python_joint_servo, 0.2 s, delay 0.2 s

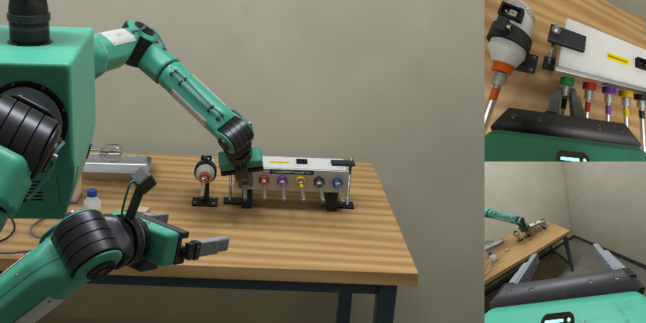R joints -28 34 56 140 -66 72 -37, 347 -358 372, 63 74 -24, 76 -65 -1, 110. L joints 80 75 -112 110 42 -78 -39, 490 555 97, 18 55 -81, 98 -6 18, 17. Torso joints 769. Base. Camera 350 -1461 883, 6 94 -34, 100 -5 4
right.servo_j([-0.491, 0.591, 0.979, 2.441, -1.159, 1.261, -0.651])
right.gripper.move(0.110)
left.servo_j([1.390, 1.302, -1.953, 1.919, 0.726, -1.366, -0.673])
left.gripper.move(0.017)
torso.move(0.769)
base.move(0.000, 0.000, 0.000)

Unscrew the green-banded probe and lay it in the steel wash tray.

right.servo_j([-0.491, 0.591, 0.978, 2.440, -1.160, 1.260, -0.652])
left.servo_j([1.307, 1.384, -1.950, 2.015, 0.405, -1.238, -0.366])
left.gripper.move(0.000)
